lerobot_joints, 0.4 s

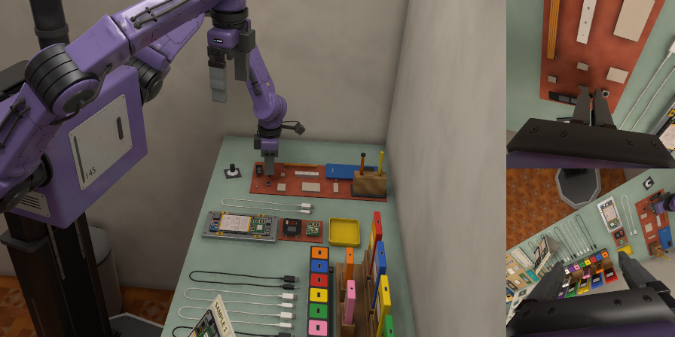R joints 143 -2 76 58 93 134 -169, 419 61 493, 0 0 -100, 0 100 0, 94. L joints 157 47 -21 121 -55 -38 -131, 362 432 45, 1 0 -100, 36 -93 0, 10. Torso joints 748. Base. Camera 837 -819 955, -32 76 -56, 92 39 0
{"right_j1.pos": 142.8, "right_j2.pos": -2.0, "right_j3.pos": 75.7, "right_j4.pos": 58.2, "right_j5.pos": 93.4, "right_j6.pos": 133.9, "right_j7.pos": -168.7, "right_grip.pos": 100, "left_j1.pos": 156.7, "left_j2.pos": 46.6, "left_j3.pos": -20.5, "left_j4.pos": 120.9, "left_j5.pos": -55.4, "left_j6.pos": -37.5, "left_j7.pos": -130.8, "left_grip.pos": 11, "t1.pos": 748.2, "forward.pos": 0.0, "left.pos": 0.0, "turn_left.pos": 0.0}

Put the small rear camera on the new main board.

{"right_j1.pos": 142.8, "right_j2.pos": -1.9, "right_j3.pos": 75.8, "right_j4.pos": 58.3, "right_j5.pos": 93.4, "right_j6.pos": 133.8, "right_j7.pos": -168.6, "right_grip.pos": 100, "left_j1.pos": 144.5, "left_j2.pos": 32.0, "left_j3.pos": -1.3, "left_j4.pos": 125.6, "left_j5.pos": -55.1, "left_j6.pos": -32.5, "left_j7.pos": -113.9, "left_grip.pos": 7, "t1.pos": 748.2, "forward.pos": -0.1, "left.pos": 0.0, "turn_left.pos": 0.0}
